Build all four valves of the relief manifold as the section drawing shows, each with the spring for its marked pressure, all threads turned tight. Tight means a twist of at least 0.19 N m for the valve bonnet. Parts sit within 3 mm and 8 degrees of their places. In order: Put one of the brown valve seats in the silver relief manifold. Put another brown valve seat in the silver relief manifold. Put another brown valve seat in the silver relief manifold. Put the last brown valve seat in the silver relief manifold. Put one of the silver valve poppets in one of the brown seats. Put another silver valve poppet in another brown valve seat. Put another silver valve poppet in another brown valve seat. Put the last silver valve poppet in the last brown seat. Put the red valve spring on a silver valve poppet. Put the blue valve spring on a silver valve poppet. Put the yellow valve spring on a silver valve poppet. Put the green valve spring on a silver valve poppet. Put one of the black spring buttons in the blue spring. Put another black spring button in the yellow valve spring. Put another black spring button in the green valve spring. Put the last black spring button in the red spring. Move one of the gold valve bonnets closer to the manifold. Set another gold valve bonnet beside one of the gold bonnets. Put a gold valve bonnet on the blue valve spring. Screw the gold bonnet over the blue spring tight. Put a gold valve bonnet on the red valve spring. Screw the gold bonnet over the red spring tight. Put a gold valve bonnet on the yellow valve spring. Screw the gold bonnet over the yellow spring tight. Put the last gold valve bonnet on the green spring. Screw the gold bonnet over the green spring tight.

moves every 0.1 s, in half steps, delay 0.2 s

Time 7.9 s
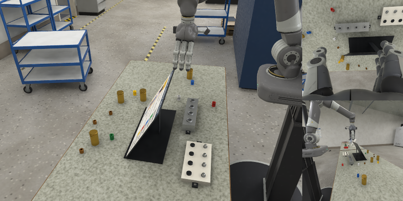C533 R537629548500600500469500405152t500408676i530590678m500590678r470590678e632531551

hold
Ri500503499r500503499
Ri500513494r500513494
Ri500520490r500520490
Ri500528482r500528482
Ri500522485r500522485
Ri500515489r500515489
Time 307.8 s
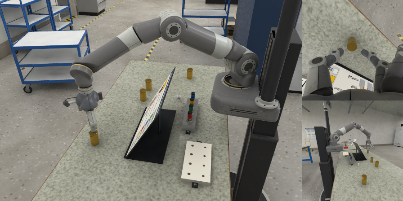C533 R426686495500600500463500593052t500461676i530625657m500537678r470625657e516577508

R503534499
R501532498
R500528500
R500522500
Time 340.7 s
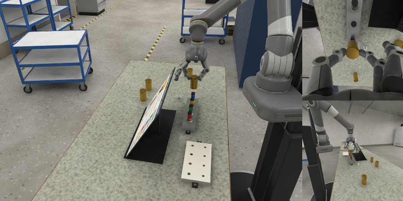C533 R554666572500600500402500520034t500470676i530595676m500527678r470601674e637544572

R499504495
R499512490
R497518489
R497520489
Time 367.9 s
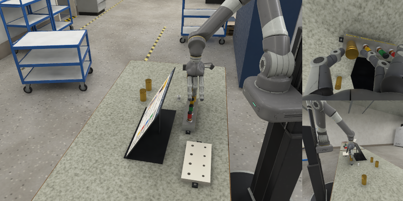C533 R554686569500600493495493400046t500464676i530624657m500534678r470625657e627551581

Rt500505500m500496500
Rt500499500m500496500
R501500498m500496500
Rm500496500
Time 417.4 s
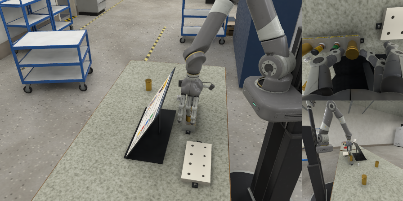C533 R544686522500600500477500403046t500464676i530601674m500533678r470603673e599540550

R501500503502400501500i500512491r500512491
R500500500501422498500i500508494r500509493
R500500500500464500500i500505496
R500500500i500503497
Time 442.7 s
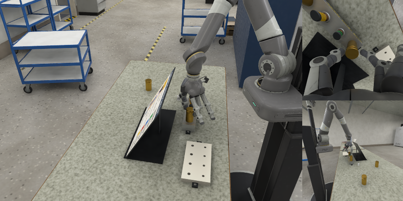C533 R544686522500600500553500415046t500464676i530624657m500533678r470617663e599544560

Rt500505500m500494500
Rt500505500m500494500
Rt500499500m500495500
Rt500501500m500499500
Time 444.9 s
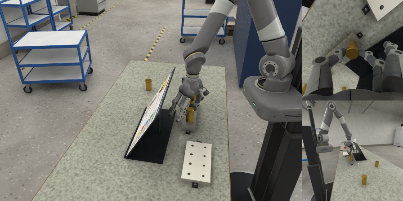C533 R543686523500600500418500443033t500470676i530597676m500526678r470596675e599538545

R500500500500490500500t500498500m500502500
R501500498500456500500t500497500m500503500
R501500498501422498500t500496500m500504500
R500500500501408498500t500495500i500514492m500505500r500513493e499514537
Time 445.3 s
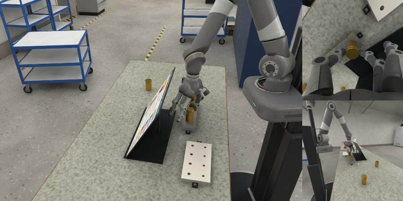C533 R543686522500600500420500440037t500468676i530597676m500528678r470597675e599538545

R500500500500404500500t500497500i500517490r500517490
R501500503500404500500t500499500i500520487r500516490
R502500501500404500500i500514490r500515489
R500500500500404500500t500501500i500511491r500511491
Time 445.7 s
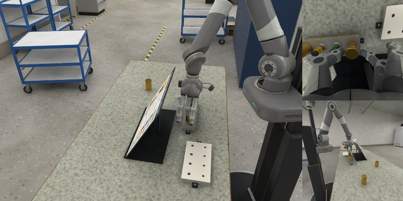C533 R543686522500600500465500406044t500464676i530603672m500532678r470604672e599541552

R500500500500410500500r500509493
R500500500500446500500i500503497
R500500500500484500500i500505496
hold
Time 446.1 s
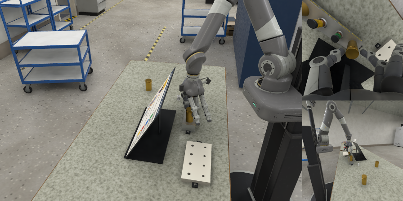C533 R543686522500600500538500407046t500464676i530622660m500533678r470621660e599544559

Ri500504496
Rt500504500i500501499m500495500
R500500500500500500500t500505500
Rt500505500m500494500
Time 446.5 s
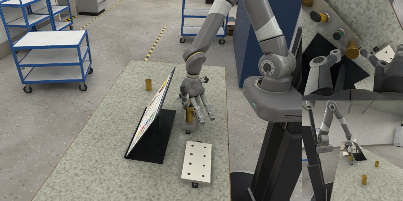C533 R543686522500600500552500414046t500464676i530625657m500533678r470624657e599544559

Rt500505500m500494500
Rt500501500m500494500
Rt500503499i500499501m500495498
Rt500508498i500495504m500488496r500495504
Rt500514496i500493506m500481493r500493506
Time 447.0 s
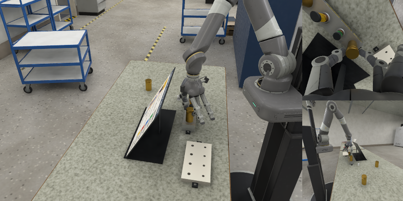C533 R543686522500600500552500414036t500468676i530625657m500527679r470624657e599544559

R500500500500506500500t500514496i500493506m500480493r500493506
R500500500500542500500t500515496i500492506m500479493r500492506e498494492
R501500498500580500500i500492506r500492506
R501500498500594500500t500514496i500492506r500492506
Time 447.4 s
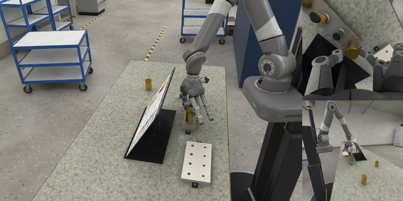C533 R543686522500600500546500411033t500470676i530618663m500526678r470618663e599544559

R500500500500596500500i500492505r500492505
R500500500500598500500i500492505r500492505
R500500500500598500500i500493504r500492505
R500500500500598500500i500492504r500492505e500492472
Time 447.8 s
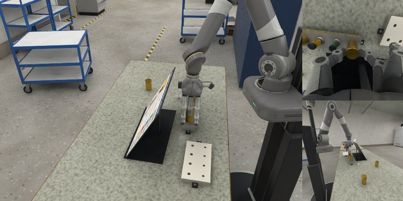C533 R543686522500600500476500403033t500470676i530608670m500526678r470608670e599541553

R500500500500590500500
R500500500500554500500i500494503r500497502
R500500500500518500500i500494503r500499500
hold
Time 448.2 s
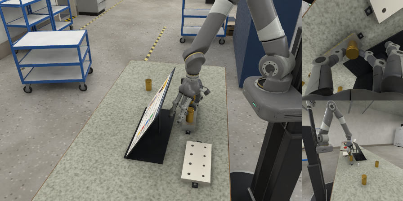C533 R543686523500600500419500441033t500470676i530600674m500526678r470600675e598539546

hold
R500500500500498500500t500507498i500500499m500489497
Rt500499500i500502499m500499500
R500500500500498500500t500498500i500503499m500501500
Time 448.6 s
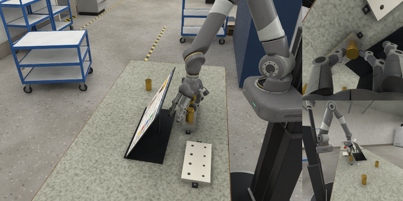C533 R543686523500600500418500443033t500470676i530595676m500526678r470599674e598539545

R500500500500490500500t500497500m500503500
R501500498500456500500t500497500m500504500
R501500498500422500500t500496500i500507496m500506500r500507496
R500500500500408500500i500516491m500504500r500515491
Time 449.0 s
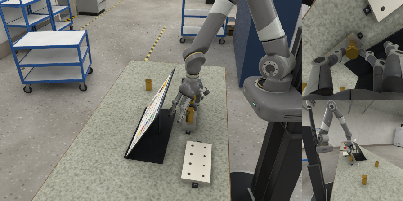C533 R543686522500600500423500437038t500467676i530598675m500529678r470599674e599539545

R500500500500406500500t500499500i500520487r500518488e499514537
R500500500500406500500r500516489
R502500501500406500500r500512491
R502500501500406500500i500505496r500507494
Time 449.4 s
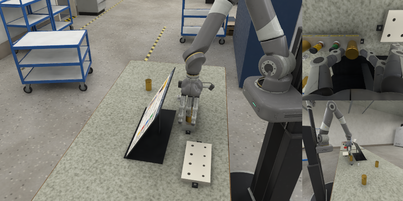C533 R543686522500600500482500402046t500464676i530615665m500533678r470614665e599541552

R500500500500412500500i500506495r500503497
R500500500500446500500r500502498
R500500500500482500500i500505496
Ri500505496r500503497
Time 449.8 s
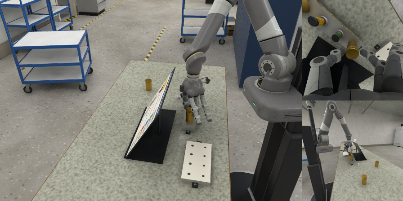C533 R544686522500600500548500412046t500464676i530616665m500533678r470621661e599544559

Ri500505496r500505496
Rt500505500i500506494m500495500r500503497
hold
Rt500505500m500495500
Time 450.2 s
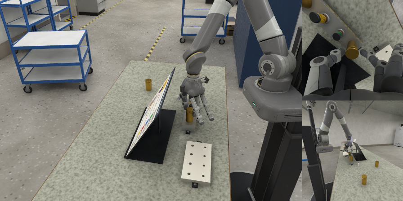C533 R544686522500600500550500414046t500464676i530620661m500533678r470621660e599544560

Rt500501500m500495500
Rm500494500
Rt500504499m500496499
Rt500509497i500502498m500489496r500501499
Rt500515496i500498501m500482493r500497502
R500500500500506500500t500515496i500495504m500480493r500494505
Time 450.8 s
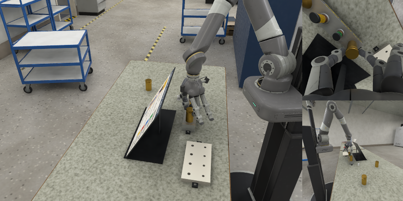C533 R544686522500600500550500413036t500468676i530619662m500527679r470620661e599544560

R500500500500542500500t500515496i500494504m500480493r500493505e499496490
R498500499500578500500i500496503r500495503
R498500499500592500500i500498501r500496503
R498500499500596500500r500494504
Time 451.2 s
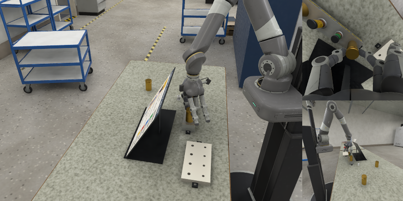C533 R543687522500600500530500404034t500470676i530610669m500527678r470612667e599544559

R498500499500596500500i500501499r500493504
R498500499500596500500t500514496r500497502e499488469
R498500499500596500500r500498501
R500500500500590500500r500497502
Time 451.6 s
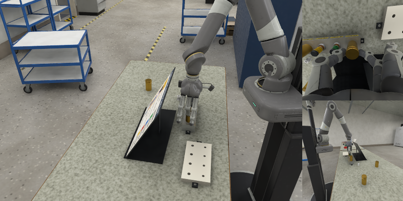C533 R543687522500600500457500410034t500470676i530604673m500527678r470605672e598541550

R500500500500554500500i500504497r500498501
Rr500498501
hold
R500498500500500500500r500498501
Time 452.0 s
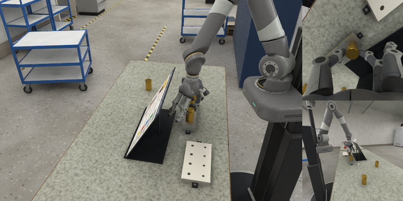C533 R543687522500600500418500443034t500470676i530603673m500527678r470603673e598539545

hold
Rt500511497i500505497m500484495
Rt500504499i500502499m500495499r500501500
R498500499500498500500t500499500i500501500m500501500
Rt500498500m500502500
R500500500500492500500t500497500m500503500
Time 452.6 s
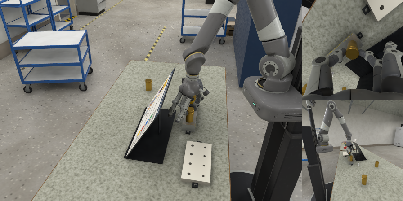C533 R543687522500600500418500443034t500469676i530603673m500527678r470602674e598539545

R500500500500458500500t500496500i500499501m500504500r500500499
R501500498500422500500i500503498m500504500r500504497e501508531
R502500501500410500500i500505497r500505496
R502500501500408500500t500499500i500513491m500502500r500513491
